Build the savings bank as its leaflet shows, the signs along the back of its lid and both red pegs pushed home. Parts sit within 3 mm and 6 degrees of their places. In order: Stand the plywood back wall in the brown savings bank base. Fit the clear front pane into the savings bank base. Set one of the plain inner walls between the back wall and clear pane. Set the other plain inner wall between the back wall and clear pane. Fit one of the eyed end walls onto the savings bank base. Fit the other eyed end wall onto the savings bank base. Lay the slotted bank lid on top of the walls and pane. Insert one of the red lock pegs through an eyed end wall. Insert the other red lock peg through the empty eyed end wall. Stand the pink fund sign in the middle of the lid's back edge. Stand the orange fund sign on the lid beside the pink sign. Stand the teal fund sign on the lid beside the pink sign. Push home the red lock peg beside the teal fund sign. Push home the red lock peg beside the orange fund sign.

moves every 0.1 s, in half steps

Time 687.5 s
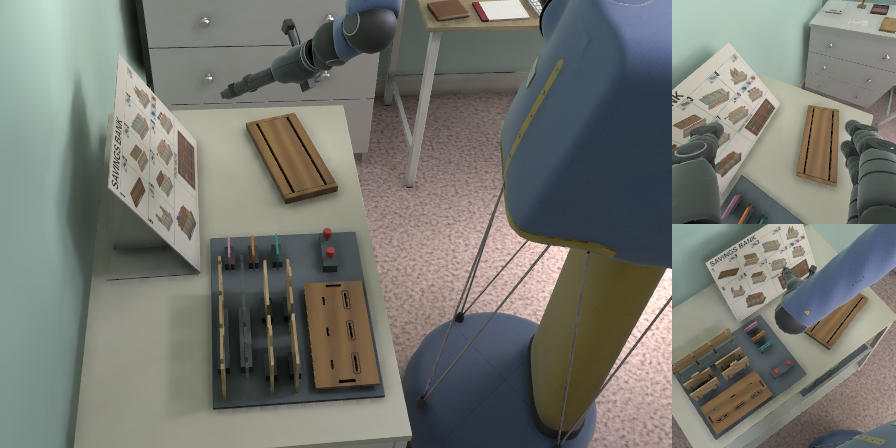C546 R484746583453573549582514556152t500408677i515590678m485590678e546602609

R503498496
R503494496
R502482499e496488500
R502468499e496472500
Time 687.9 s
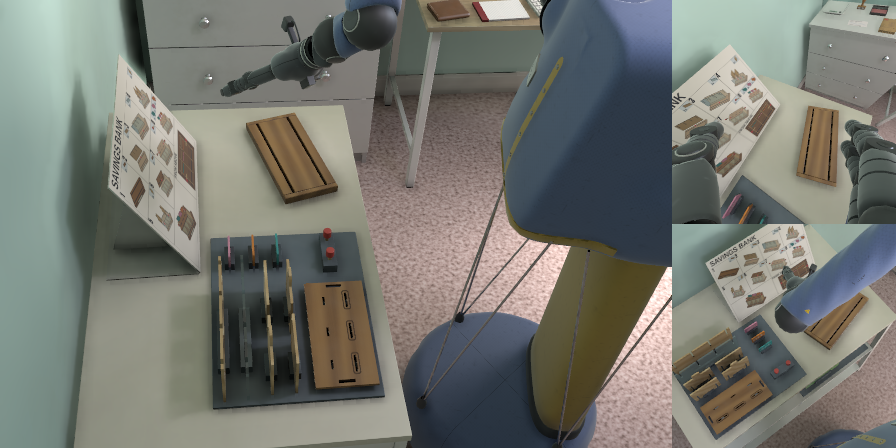C546 R484744583453573549581514556152t500408677i515590678m485590678e546601609

R503456496e496462500
R503446496e500458504
R503446496e500456504
R503450498e497460504
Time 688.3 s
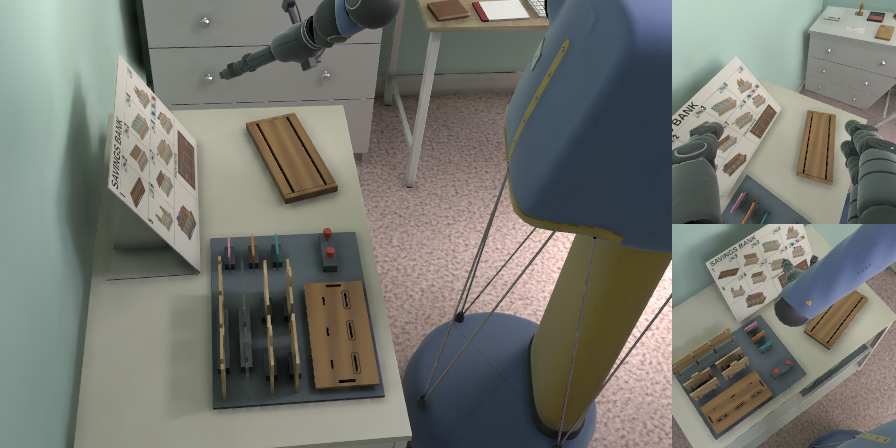C546 R484733583453573549581514556152t500408677i515590678m485590678e547591609

R502456499e496462500
R501456497e496462500
R503458496e495464498
R503456498e496462500
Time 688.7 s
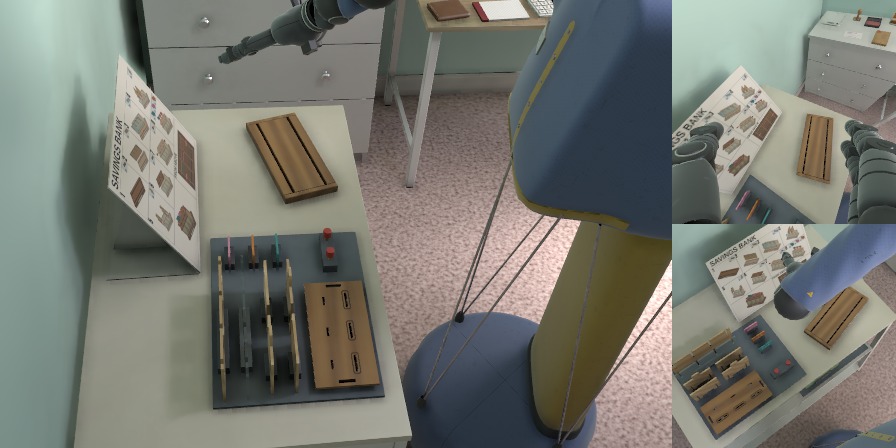C546 R484724583453573549581514556152t500408677i515590678m485590678e547582609

R503456498e496462500
R503458496e494462501
R503468496e489468497
R501480497e489482497
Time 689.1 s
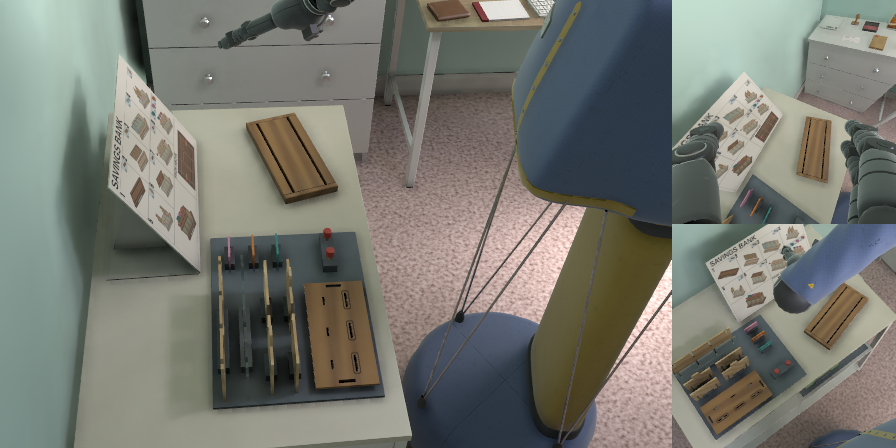C546 R484716583453573549581515556152t500408677i515590678m485590678e546573609

hold
hold
hold
R503496498
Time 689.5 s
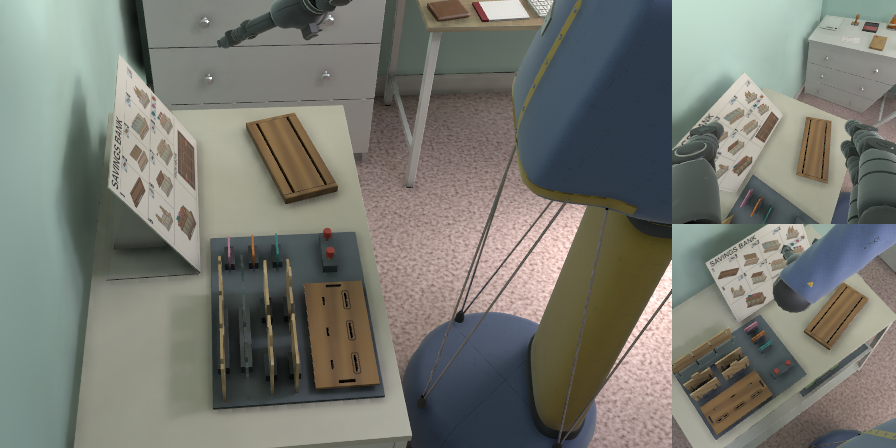C546 R484716583453573549581514556152t500408677i515590678m485590678e546573609

Rt500501500i500499500m500499500
R500502488497502502500t500509500i500491500m500491500
R496512477493506504500t500512500i500488500m500488500
R492518470486514508500t500511500i500489500m500489500
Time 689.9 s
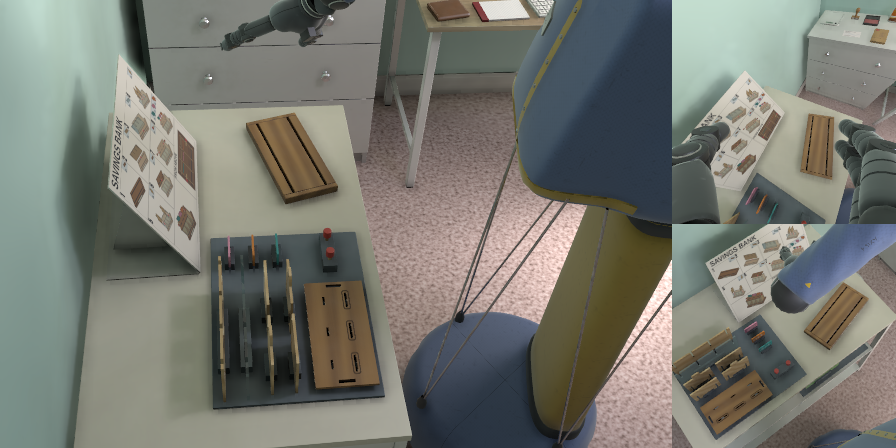C546 R483719580453574548583518553139t500418677i515580679m485580679e544574608

R491520468478520514500t500509499i500490499m500490499
R492518470472526516500t500507500i500489500m500489500
R496516472469528515500t500506500i500489500m500489500
R497514474468530516500t500506500i500489500m500489500e479518528
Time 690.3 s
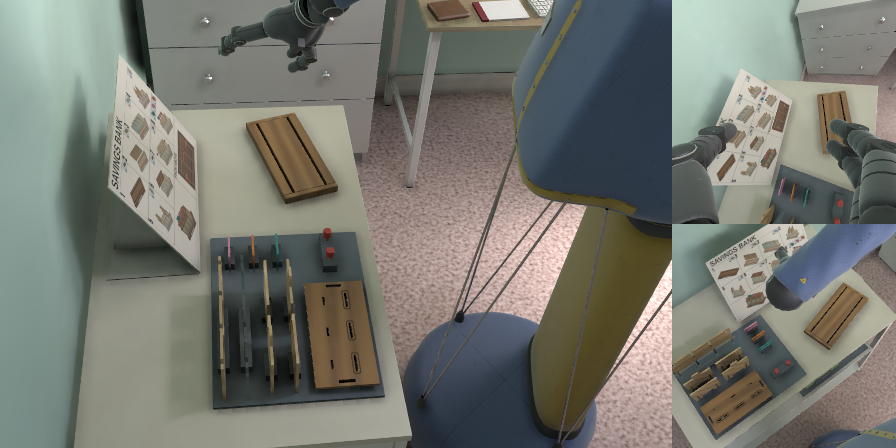C546 R481723574454578541588537530118t500427677i515568678m485568678e539578611

R496516472468530516500t500507500i500489500m500489500e479518528
R497516470467530514500t500507500i500489500m500489500e477524529
R496518468467532514500t500508500i500489500m500489500
R493518467468532513500t500508500i500488500m500488500
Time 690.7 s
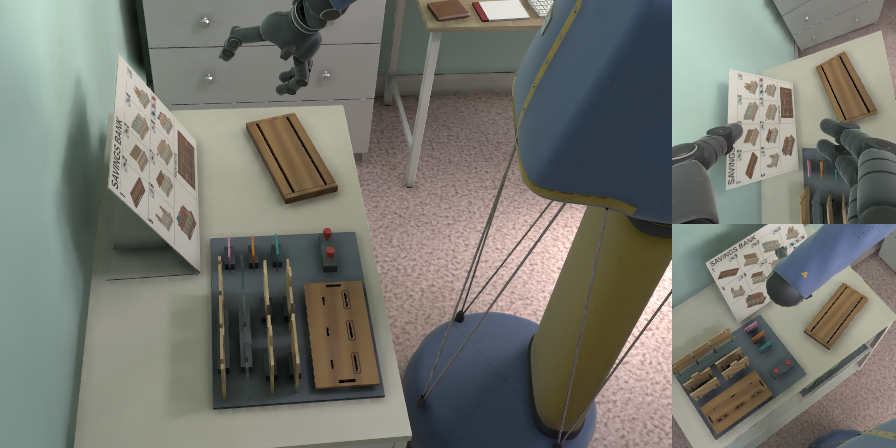C546 R480727567453582533587550497097t500435677i515555678m485555678e535582616

R494520464467532511500t500509500i500488500m500488500
R495522462466532510500t500509500i500488500m500488500
R496524461466532510500t500509500i500488500m500488500
R495526459468532509500t500509500i500488500m500488500e472534516
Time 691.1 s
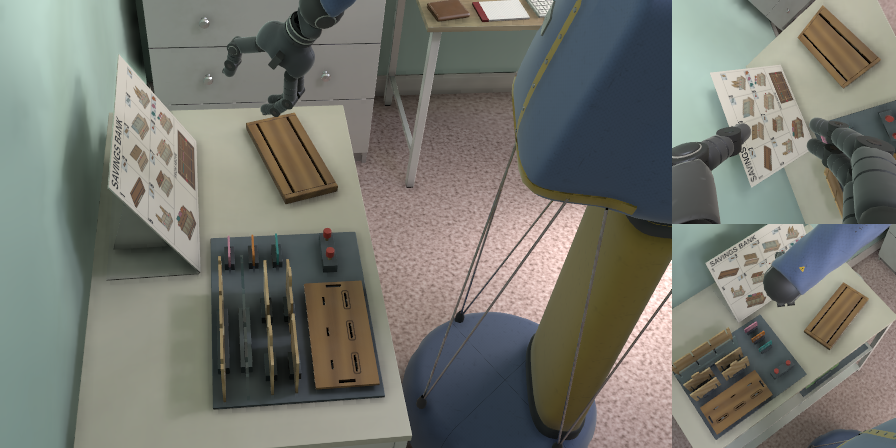C546 R478733559454586523578551464072t500446677i515541678m485541678e529589621

R493526456467532507500t500510500i500488500m500488500e474536510
R494528453467534507500t500511500i500487500m500487500e468542513
R494528453468534504500t500512500i500487500m500487500e467548514
R493530451469534502500t500512500i500487500m500487500e467550511
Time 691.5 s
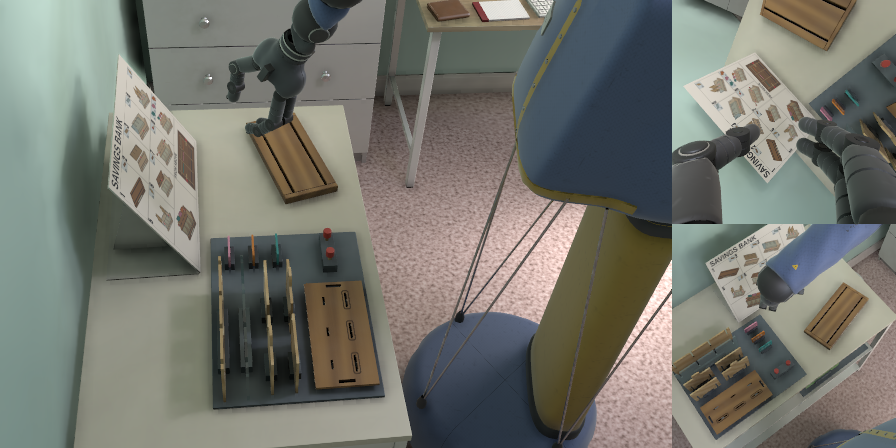C546 R476739549456588514562542434045t500459677i515526678m485526678e524597622

R494530448469536502500t500513500i500493500m500493500e468550509
R495532446469536502500t500513500i500494500m500494500e468554504
R494534444469536499500t500513500i500496500m500496500e467556503
R494534441470538496500t500513500e467558503
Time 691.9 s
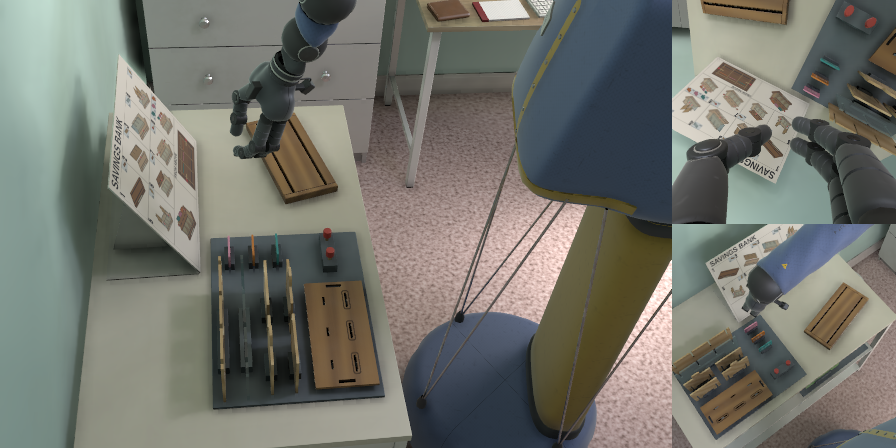C546 R474747538459591506540524412022t500474677i515519679m485519679e517607622

R493534442470538496500t500508497i500492497m500492497e468560500
R494536441472538495500t500504500i500499500m500499500e469562499
R494536441473538492500t500502500e470564496
R494536441473538492500i500503501m500503501e472566495
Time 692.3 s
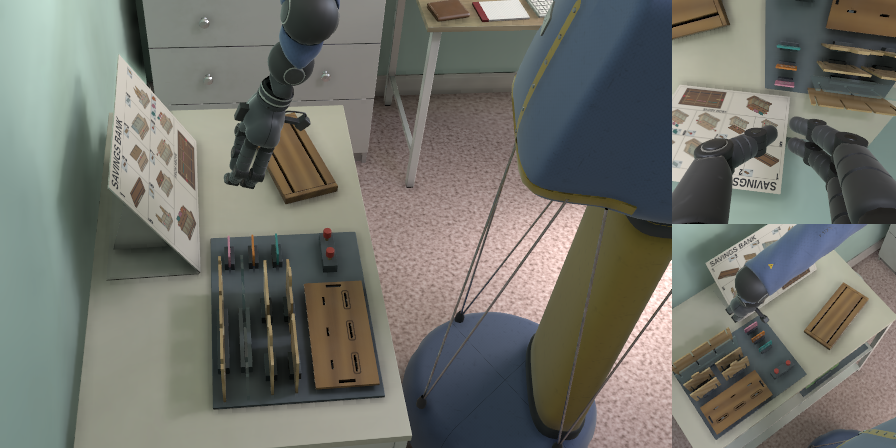C546 R472755525464593498513502401013t500480677i515516678m485516678e511620621

R494536441475540491500e474566494
R494536441475540489500e475568491
R494536441477540488500
R494536441477540488500
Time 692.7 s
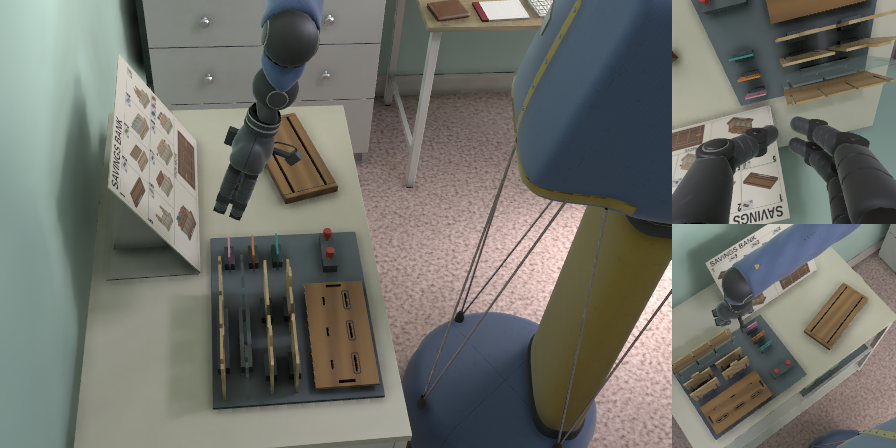C546 R471764513471595491481485403014t500481677i515518678m485517678e506633618

R497534442479542487500
R496534445480542486500
R496534445480540484500e485568486
R496534447481542483500
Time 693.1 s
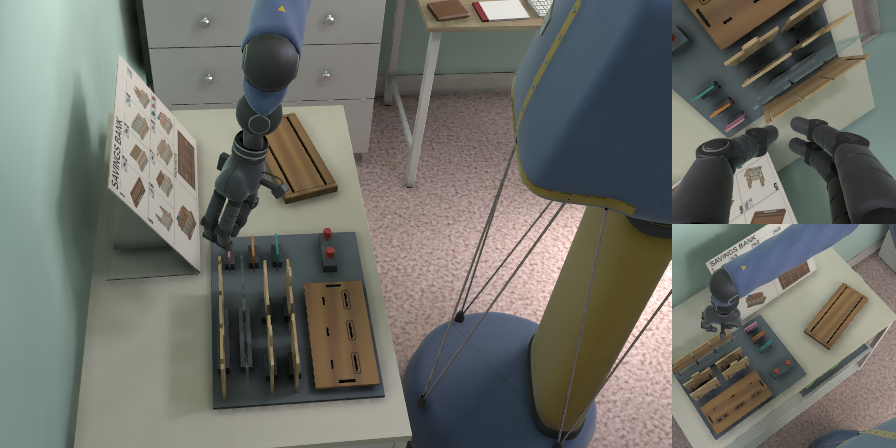C546 R469772501479597485450476417014t500481677i515518678m485518678e502648614

R497530449481542483500
R498530451483542482500
R497528454485542481500
R498526455486542483500e495562487
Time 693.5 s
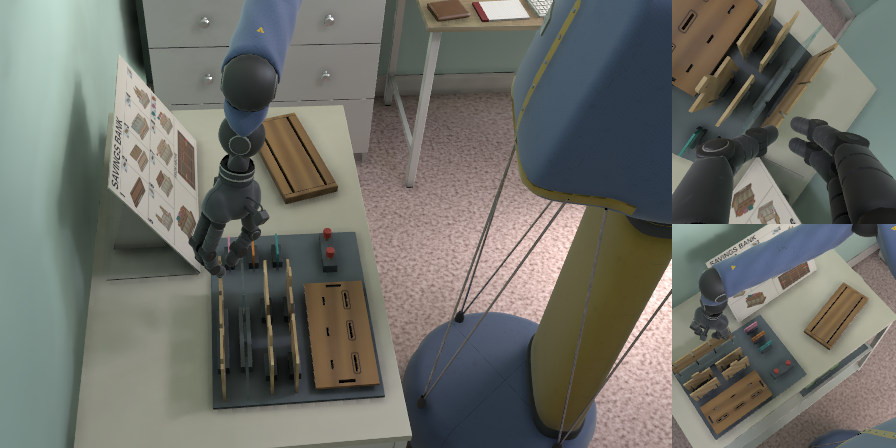C546 R468779490487597479423477441014t500481677i515518678m485518678e500663611

R500526459487542482500e497560486
R499524462486544480500e497560490
R498524464486544480500
R497522467489540481500
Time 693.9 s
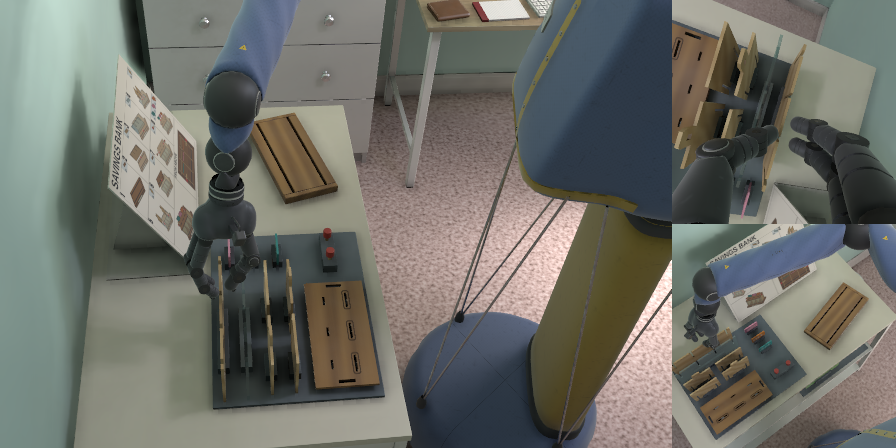C546 R468784482494596473405486471014t500481677i515518678m485518678e499675608

R500524472490534483500
R501514477492526486500
R503510485495518491500
R503504489498510497500
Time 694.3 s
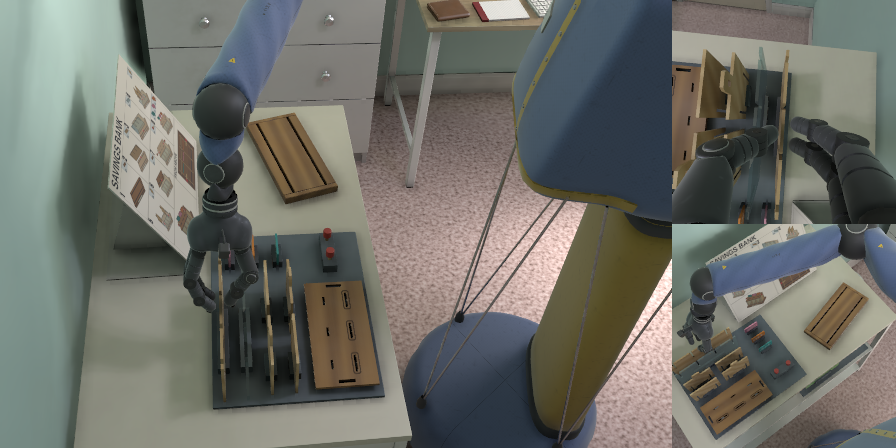C546 R467788478498595469401494489014t500481677i515518678m485518678e500684606

R503502494499504498500
hold
hold
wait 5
R503496498
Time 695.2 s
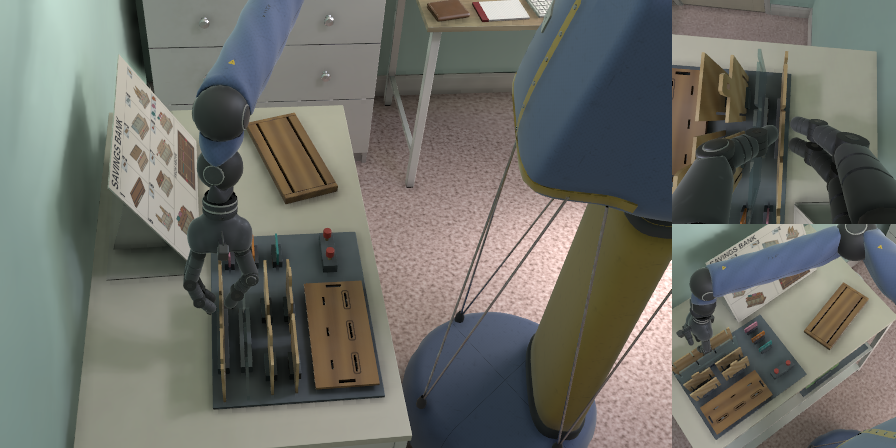C546 R467788477498595469401495490014t500481677i515518678m485518678e500685606

hold
hold
R503500501
R503510501498502501500
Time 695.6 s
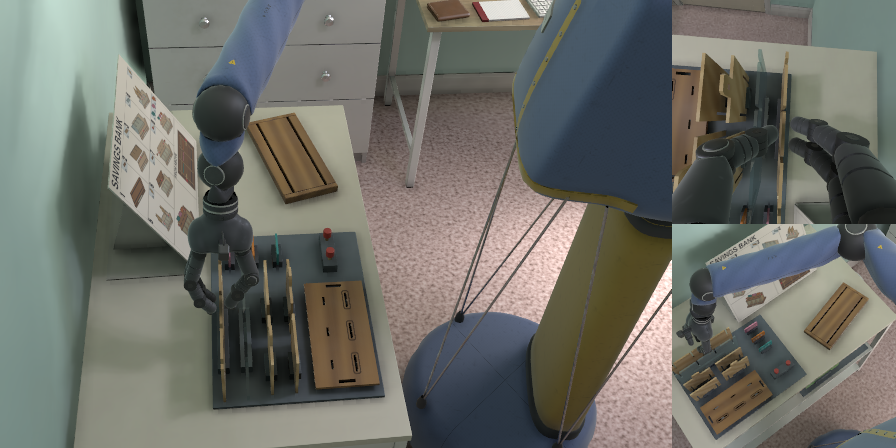C546 R468788477498595469401495490014t500481677i515518678m485518678e500685606

R504520503
R502526503
R500524500
R503520498e502528499
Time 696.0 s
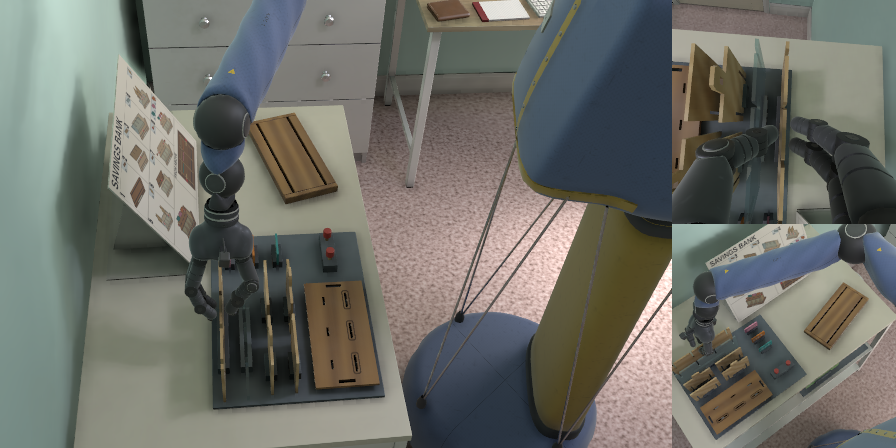C546 R468794478498595468401494490014t500481677i515518678m485518678e500689606

R503514498e502532499
R502508499e503524501
hold
hold
